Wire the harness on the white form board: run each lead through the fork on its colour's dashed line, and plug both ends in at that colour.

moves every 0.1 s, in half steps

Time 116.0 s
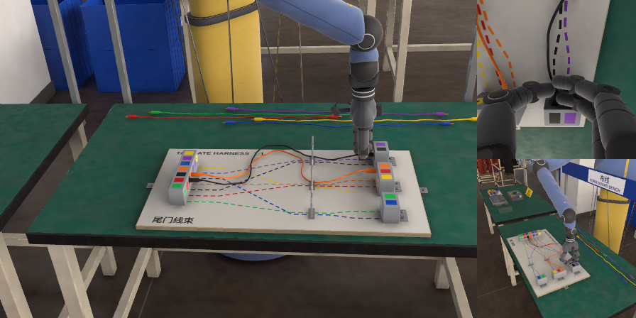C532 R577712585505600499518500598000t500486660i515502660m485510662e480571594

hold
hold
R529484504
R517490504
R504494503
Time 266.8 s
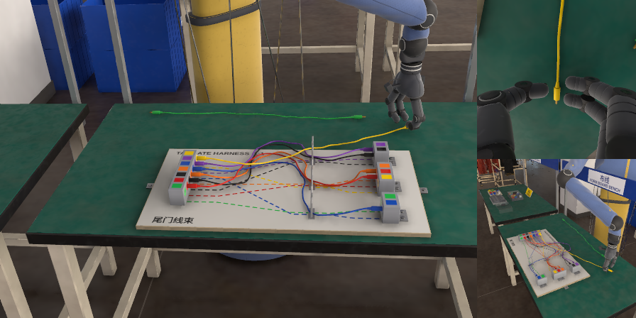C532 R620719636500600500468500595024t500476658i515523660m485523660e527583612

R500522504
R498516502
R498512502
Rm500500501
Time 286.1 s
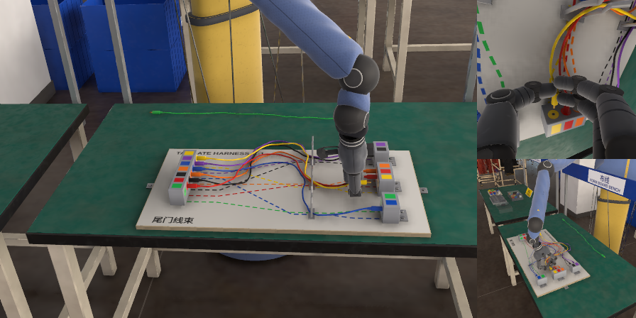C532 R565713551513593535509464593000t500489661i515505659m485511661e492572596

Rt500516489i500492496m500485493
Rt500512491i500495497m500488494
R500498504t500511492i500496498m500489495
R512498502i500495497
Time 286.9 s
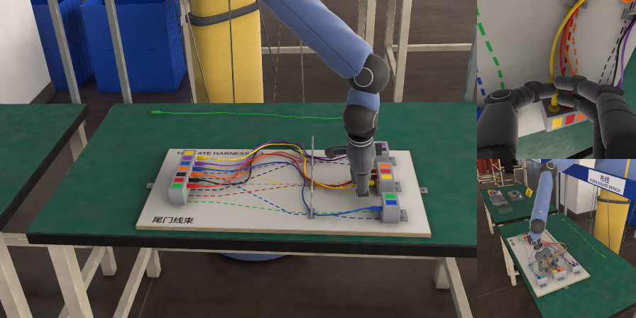C532 R569713550513593535508464593000t500489661i515505659m485511661e498573597

R517496504
R513494504t500513491i500494497m500488494
Rt500514490i500494496m500487493
Ri500493496
Rt500515490
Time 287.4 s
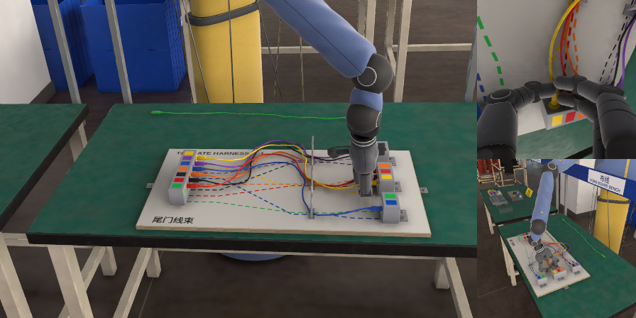C532 R571713550513593535509464593000t500489661i515505659m485511661e501574598

Rm500486493
R513494506t500515489i500492496
R521490507t500516488i500492495m500485492
R530488510
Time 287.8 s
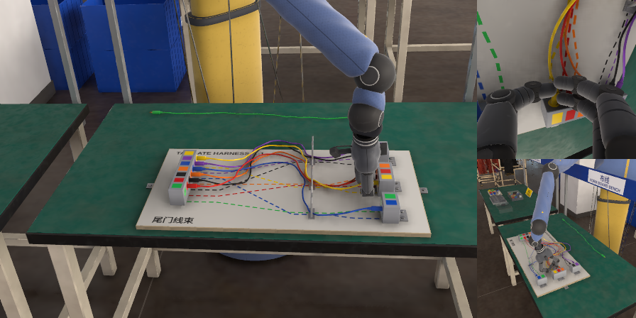C532 R572713550512593535509464593000t500489661i515505659m485511662e502574598

R536486514
R536484514t500517487i500491495m500485491
R534486512
Rt500519486m500484490
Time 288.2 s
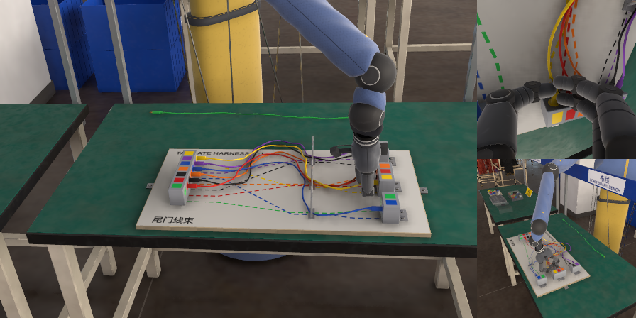C532 R572712550512593534510464593000t500488661i515504658m485511662e503574599

hold
R534486512t500520486i500490494
R534486512
R521490509t500521485m500483490
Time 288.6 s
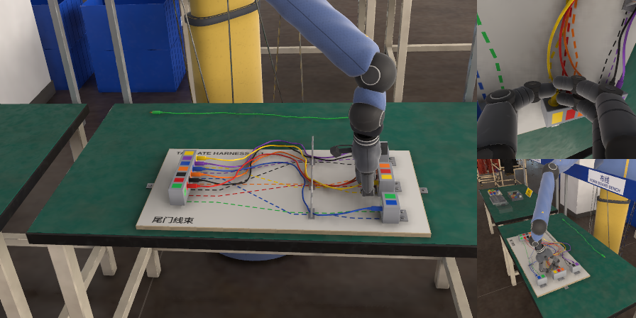C532 R572712550512593534510464593000t500488661i515504658m485511662e503574599

R507494505
R503496506t500522484i500489493m500482489
hold
hold
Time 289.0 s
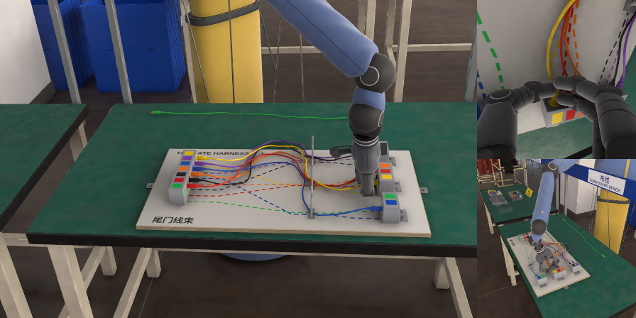C532 R572713550513593534509464593000t500488661i515504658m485511662e502574598

R509494509t500522483i500488492m500481488
R507494507t500518486i500492494m500485490
R505494507t500504494i500504499m500497495
Rt500491497i500516501m500509498
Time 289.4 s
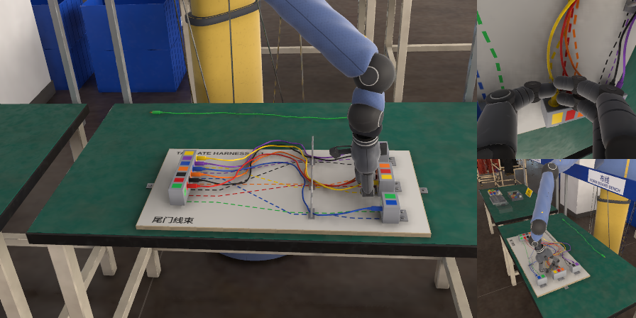C532 R572713550513593535509464593000t500488660i515506658m485511661e501574598

Rt500487499i500518502m500512499
R505492505t500487500i500518502m500513500
R498486502t500492500i500508501m500507501
R494476499t500498499m500502500
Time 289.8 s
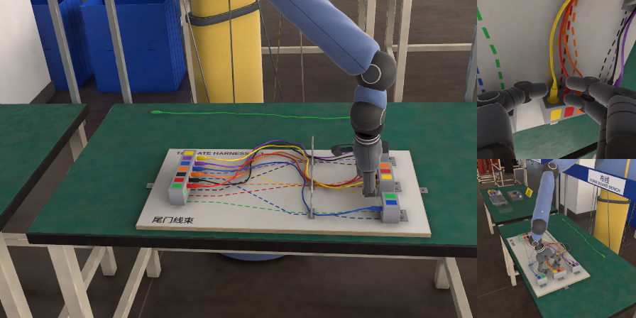C532 R573711550513593535508464593026t500475659i515523660m485523660e502573598

R491462495496500502500
R491450495490500503500i500499500
R488438500483500506500t500501500
R485436508475502509500
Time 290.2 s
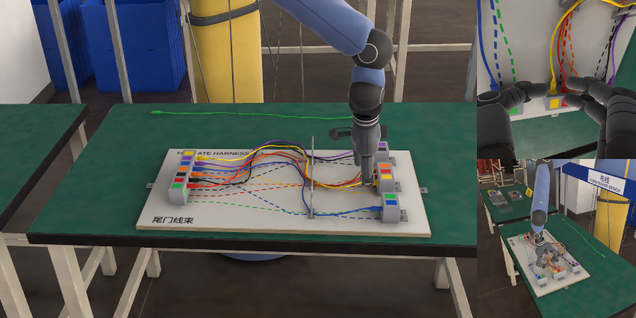C532 R570700548509596525510474596025t500476658i515523660m485523660e492564594

R487442510477502509500
R491456507483500506500
R497476504490500503500
R500492504498500502500
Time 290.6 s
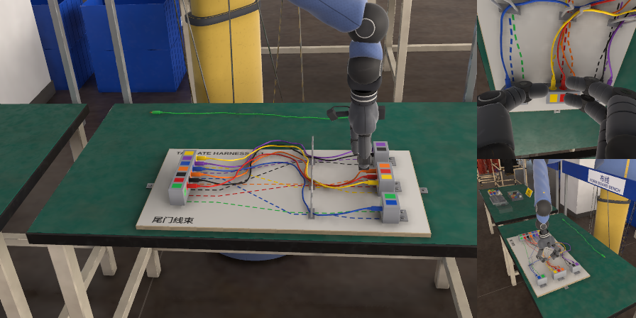C532 R568693549506599513511486598024t500476658i515523660m485523660e482555591

hold
hold
R489490511
R477482523
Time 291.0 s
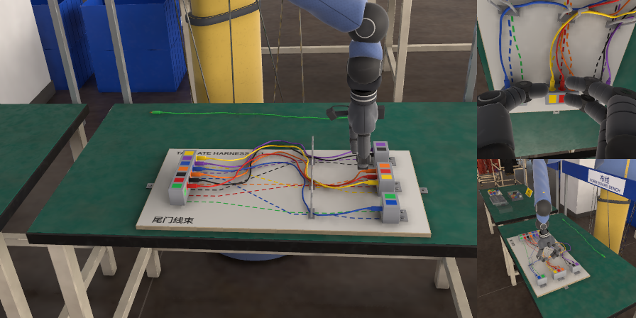C532 R567692550505599514511485598024t500476658i515523660m485523660e481555591

R459476539498500500500e451482492
R442476556
R432484567498500500500
R426494572
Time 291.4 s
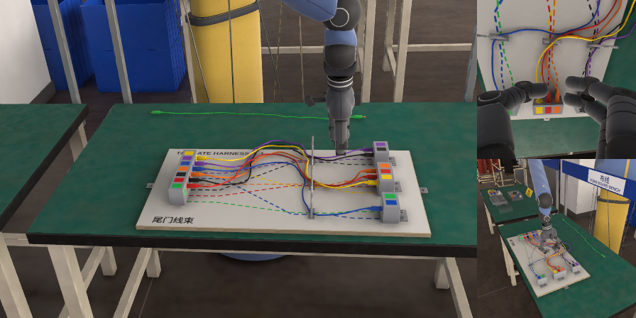C532 R556689560505599512511487599024t500476658i515523660m485523660e464550589

R427498574500500502500
R427498574500500502500e422494506
R427496574e422492508
R424496572500500502500e419498512
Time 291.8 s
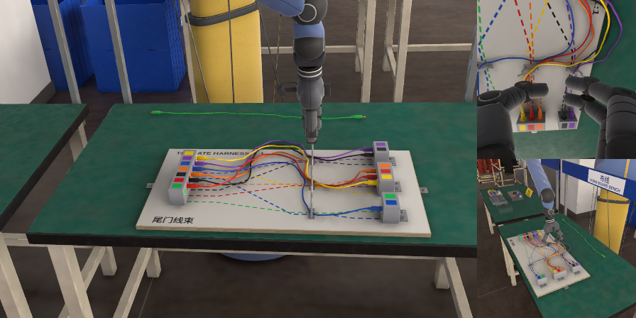C532 R538689578505599511511489599024t500476658i515523660m485523660e445548590

R423498574498500502500e423500514
R423498574e425498515
R424498572e428498517
R426496572500500502500
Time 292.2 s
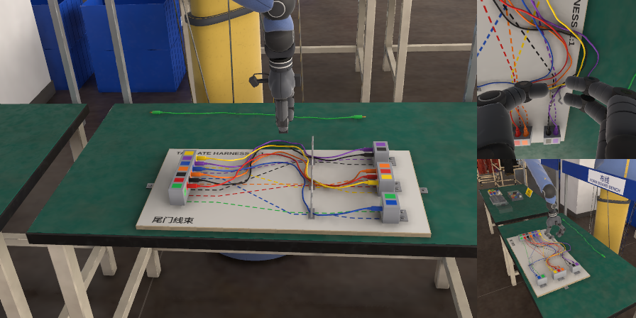C532 R521689594504600509512490599024t500476658i515523660m485523660e427547594

R425498574
R425498574500500500500
R425498574498500500500
R425498574e431496529
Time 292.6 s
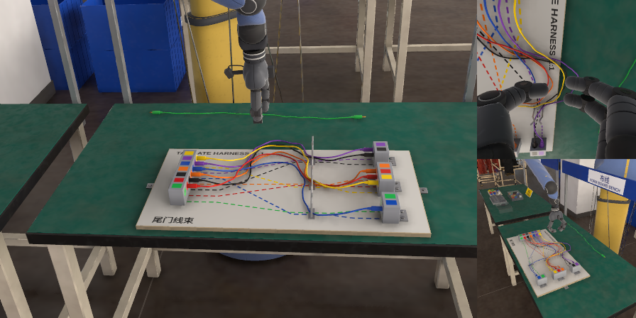C532 R506689607504600508512492599024t500476658i515523660m485523660e410548600

R425502574500500502500
R426508572498500502500
R426516570
R426520572
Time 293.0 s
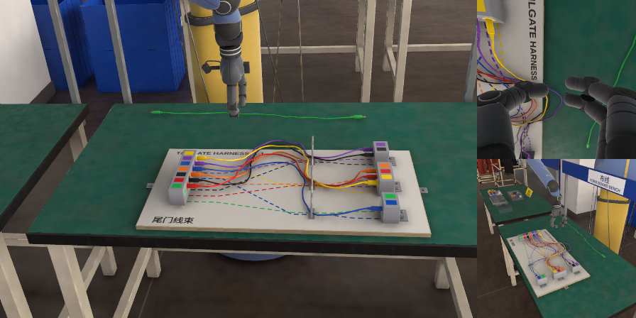C532 R487692625503600506512494599024t500476658i515522660m485523660e396549607

R428520571e442506537
R428522571498500500500e440500538
R428520569
R426520572498502502500
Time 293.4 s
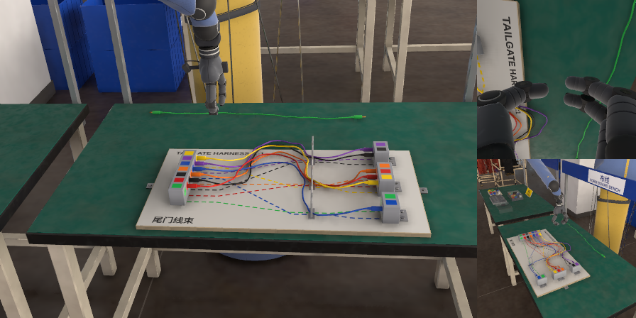C532 R471697640502600505512495599024t500476658i515522660m485523660e383550616

R426522572498502502500
R428522571498500500500
R428522569
R426520570498500500500
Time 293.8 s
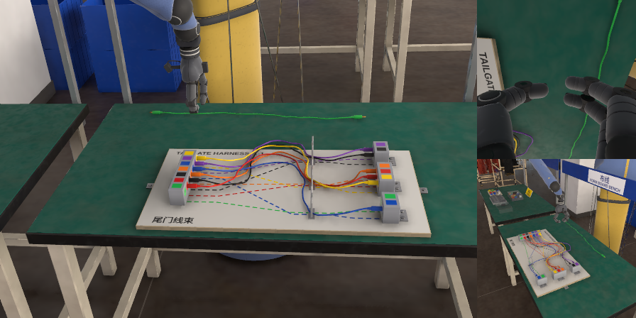C532 R455703655501600504513496599024t500476658i515522660m485523660e371551625

R426520570
R428522571498500500500
R428522571498500500500
R428522571498500500500
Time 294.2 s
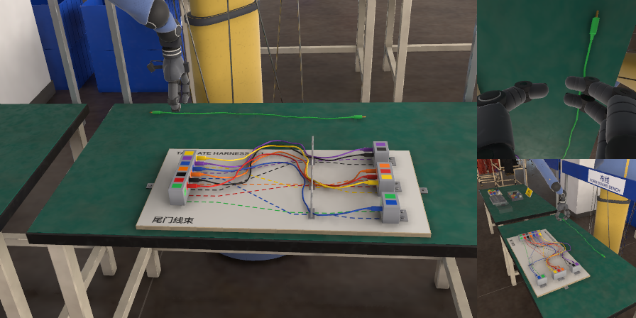C532 R441708669501600502513498599024t500476658i515522660m485523660e361549635

R428522569498500500500
R432522565498500500500
R439522560498500500500
R448520551
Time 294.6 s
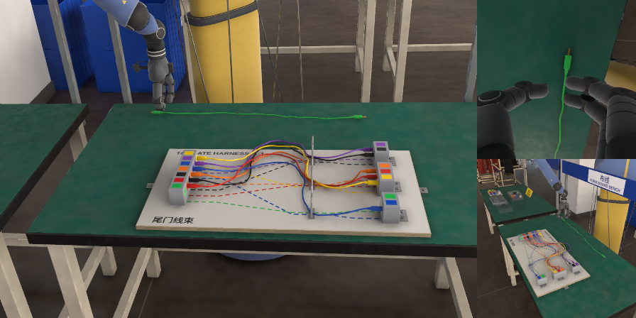C532 R426713683500600501512499599024t500476658i515522660m485523660e356547640

R462514537
R477510525498500500500
R490504513
R499500504
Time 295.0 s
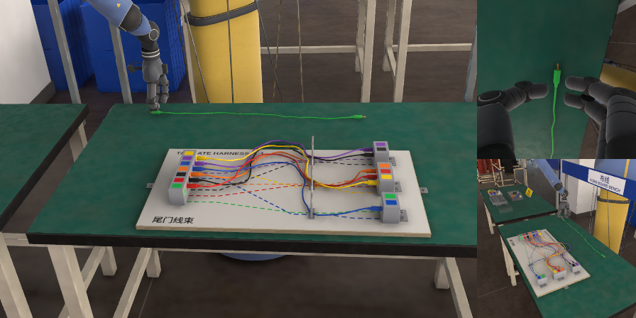C532 R420716688499600500512500599024t500476658i515523660m485523660e356548641

hold
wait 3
R502498502
R504498500
hold
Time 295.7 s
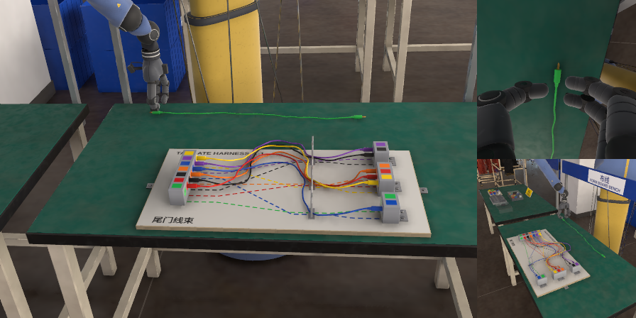C532 R420716688500600500513500599024t500476658i515523660m485523660e356548641

hold
hold
R504512503500504500500
R508526503500506500500
R506528501
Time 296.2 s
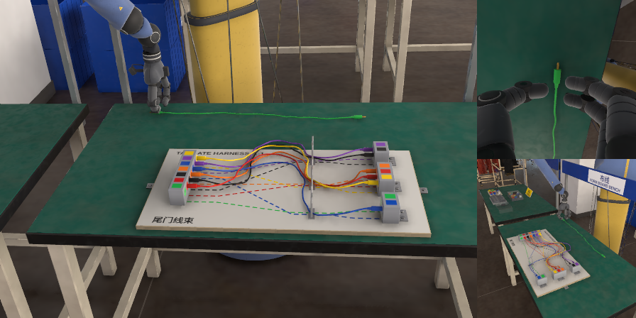C532 R421718688500600500514500599024t500476658i515523660m485523660e359551638

R504522500500502500500
R502518502
R500514504
R500506504
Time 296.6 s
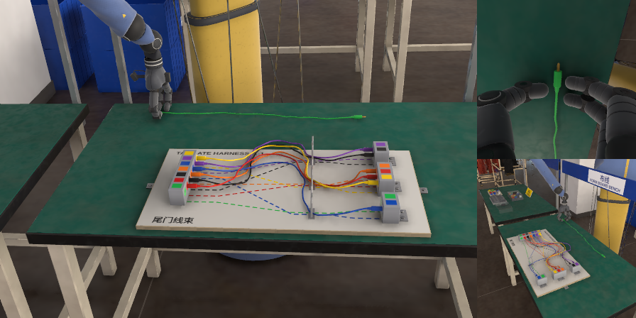C532 R421724688500600500516500599024t500476658i515522660m485523660e362556635

hold
Rt500500501
Rm500500501
Rt500503501i500496501m500497501
Rt500504501m500496501
Rt500504500i500495500m500495500
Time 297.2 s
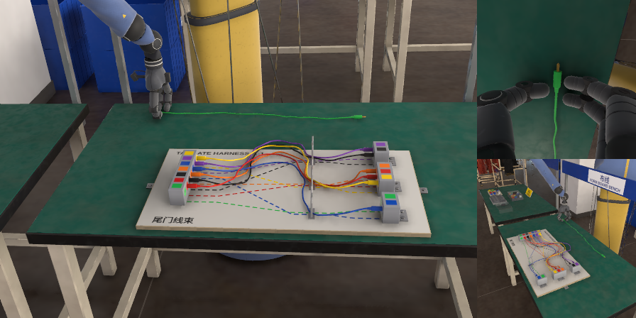C532 R421724688500600500516500599019t500478659i515520660m485521660e362556635

Rt500504500i500495500m500495500
Rt500503500i500495500m500495500
Rt500503500i500495500m500495500
Rt500503500i500495500m500495500
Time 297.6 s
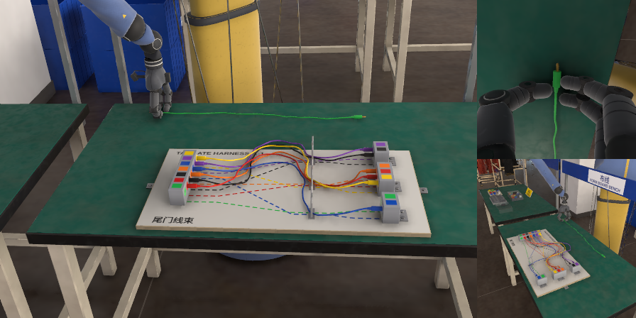C532 R421724688500600500516500599010t500482658i515514660m485515660e362556635

Rt500503500i500495500m500495500
Rt500504500i500495500m500496500
Rt500498500i500501500m500496500
Rm500495500
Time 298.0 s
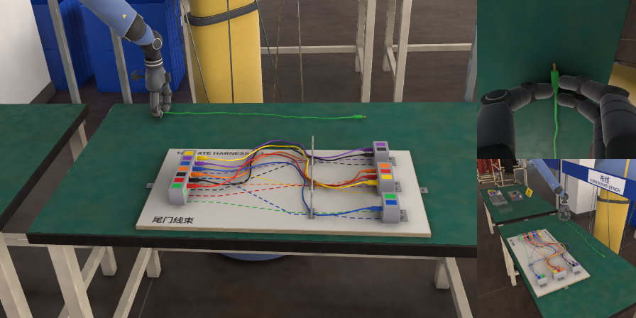C532 R421724688500600500516500599004t500484659i515511660m485511660e362556635

hold
Rm500495500
Rm500496500
Rt500501500m500501500
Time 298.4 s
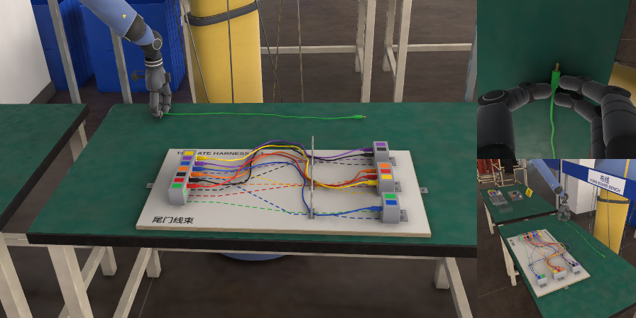C532 R421724688500600500516500599005t500482658i515513660m485506660e362556635

Rt500506498i500496498m500498498
Rt500510496i500493497m500495497
R500500502t500512494i500490495m500492495
Rt500510495i500492496m500493496e489496509
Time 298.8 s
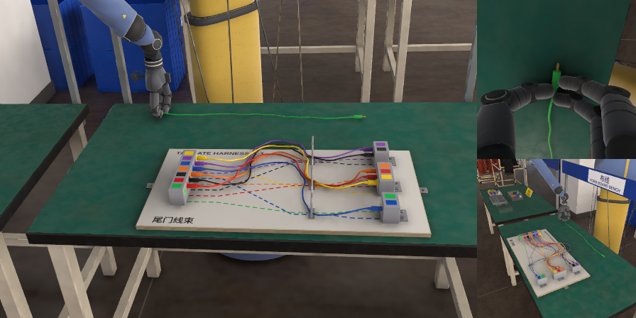C532 R421724688500600500516500599001t500485657i515512659m485505659e362556635

R500494502t500505498i500494498m500496498
R500486502t500506497i500493498m500496498
R502482502t500504498i500495498m500497499
R500480502
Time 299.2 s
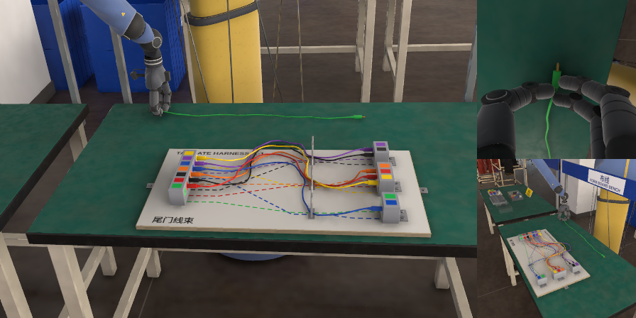C532 R421722688500600500516500599000t500486657i515512660m485504659e360554637

R500476502
R502476502t500505498
R502484502
hold
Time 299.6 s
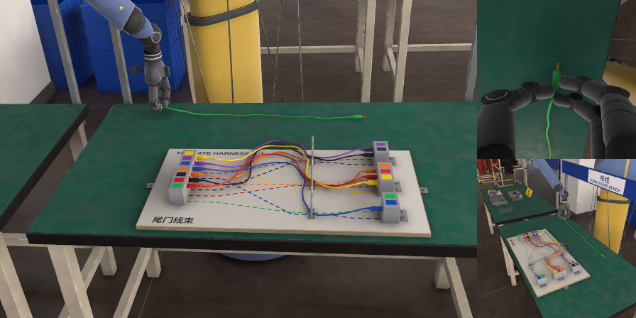C532 R421718688500600500516500599000t500486658i515512660m485505659e357550639

hold
hold
hold
R507492495t500506497i500493497m500496498
R516486484502500500500t500507496i500492496m500494497
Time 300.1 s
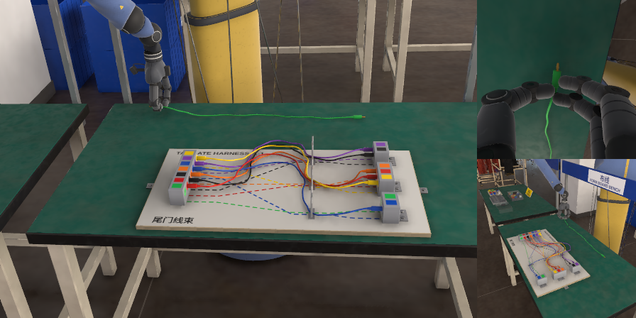C532 R422717687500600500516500599000t500486658i515512660m485505659e357550639

R534482464504498500500
R550478445506498499500t500508496
R560478432506498501500t500509495i500491495m500493496
R567480423506498501500t500509496i500491496m500494497
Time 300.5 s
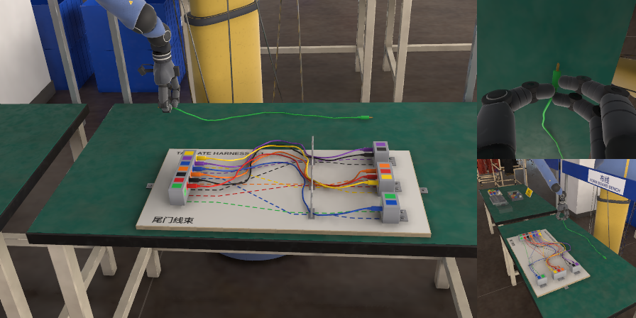C532 R433713674500600504514496599000t500486658i515512660m485504659e358549638

R571482421508498501500t500510494i500490495m500492495
R571482423508498501500t500510495m500493496
R573482424506498501500t500508496i500491496m500494497
R571482425506498501500e534522467
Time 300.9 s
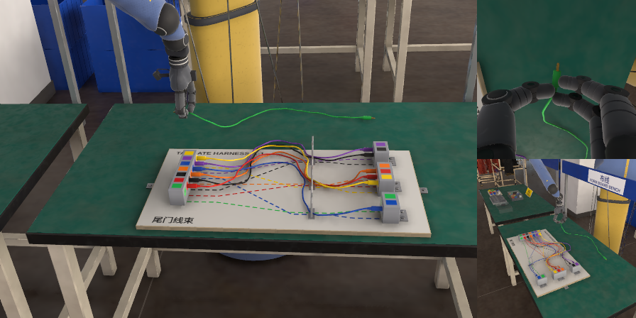C532 R449709656500599510513490599000t500486658i515512661m485504660e365552631

R569480425506498501500
R569482425506498501500
R571482425506500499500
R569482425506500499500
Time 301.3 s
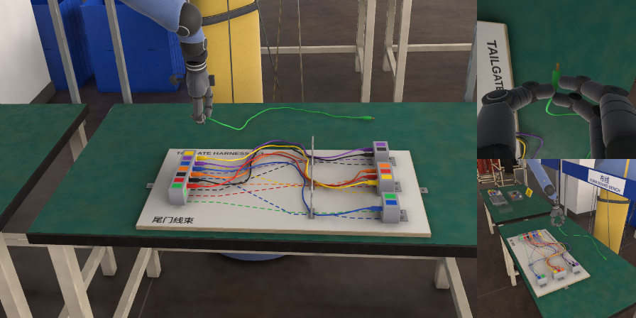C532 R464705639501599516512484598000t500486659i515512661m485504660e374557624

R569480425506498499500
R567482423506498501500
R554486419506498501500e548510466
R536490415506498499500e541502473
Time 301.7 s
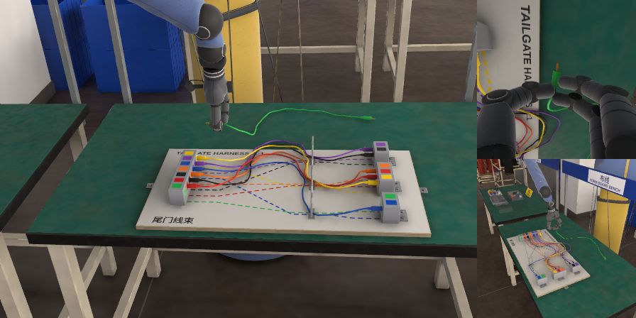C532 R477702621500598521511479597000t500486659i515512661m485504660e385560616

R515496407506498499500e530500480
R496502402504498501500e526500483
R489502399504498500500
R487502399506498499500
